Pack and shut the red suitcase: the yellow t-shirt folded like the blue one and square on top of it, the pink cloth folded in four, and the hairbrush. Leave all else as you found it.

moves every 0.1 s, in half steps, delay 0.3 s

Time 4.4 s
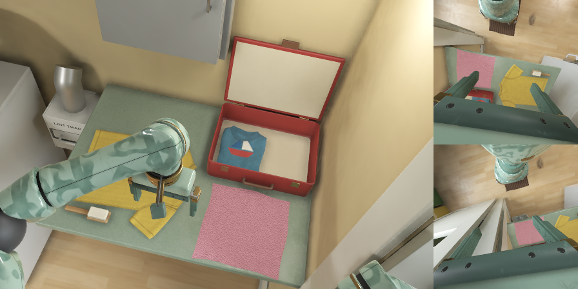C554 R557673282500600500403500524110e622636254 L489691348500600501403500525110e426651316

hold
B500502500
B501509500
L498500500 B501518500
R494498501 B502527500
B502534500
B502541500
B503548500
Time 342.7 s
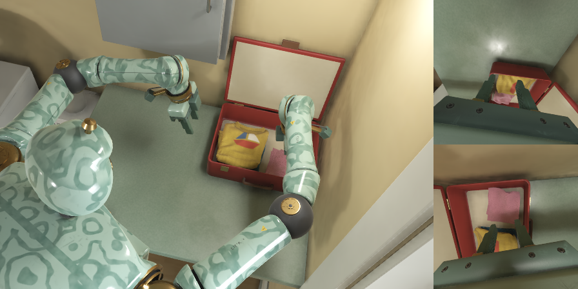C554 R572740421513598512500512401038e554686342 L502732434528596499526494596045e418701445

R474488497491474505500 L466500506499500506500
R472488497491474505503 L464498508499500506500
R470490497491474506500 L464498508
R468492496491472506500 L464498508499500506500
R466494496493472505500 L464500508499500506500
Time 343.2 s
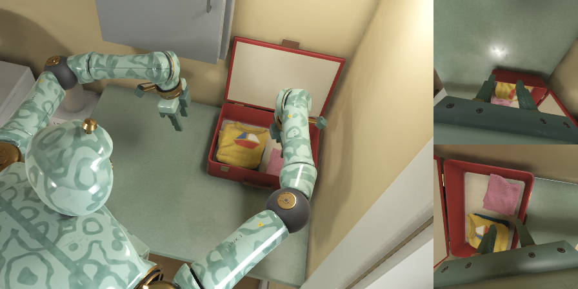C554 R566738420507599507521506402041e552684344 L494732437524597498525496597045e412700447

R466496496493470505500 L462498507497500506500
R464498496498470502500 L462500507497500506500
R464498496502470498503 L462500507499500506500
R463500493505470497500 L462500507501500506500
R461500491504468499500 L464498506501500506500
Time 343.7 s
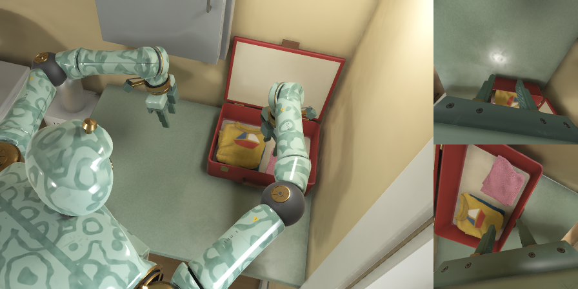C554 R557736420501600501546501411044e549682347 L484732439520598496525499597045e404698448

R459500493502468498500 L464498506
R459498493505468497503 L464498506501500504500
R457498490505466497500 L464498506501500506500
R455498488505466497500 L467498504501500506500
R455500488504466499500 L467500502501500504500
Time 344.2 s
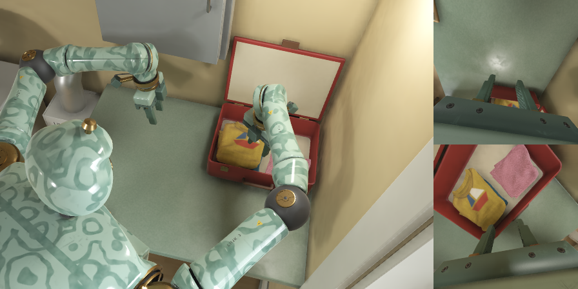C554 R547736418502600504569502428047e552681343 L474732441515599496525500597045e397697449

R455500490504466499500 L469500503501500504500
R453500488505464497500 L471498503501500504500
R451498487505464497504 L471498501501500504500
R451498487505464497500 L473500501501500504500
R451500487505464497500 L475500502501500504500
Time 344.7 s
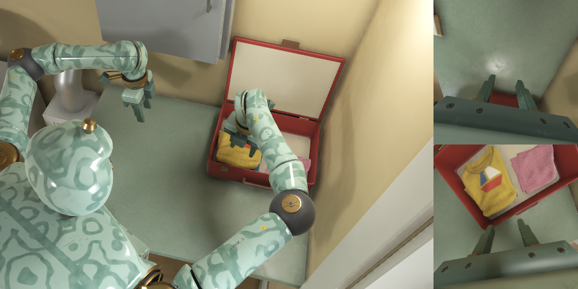C554 R536736416503599510588502453050e554680340 L466733443511599497525500597045e390696448

R452500485505464497500 L477500502
R454500486506464499500 L480498500499500504500
R451500487508466501500 L482498501
R451502487509470504503 L484498501502500502500
R450504485511470506500 L486498501
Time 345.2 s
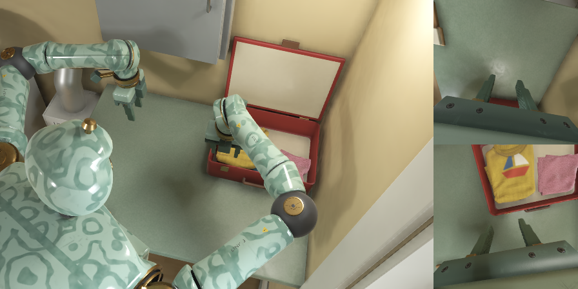C554 R523736413502599516599500484054e554679339 L459733444508600499525500597045e385695448

R450504485511470506500 L490498500
R452506483511472506500 L494500499500500502500
R450508485513472506500
R450508483513470506500
R452508483511470506503
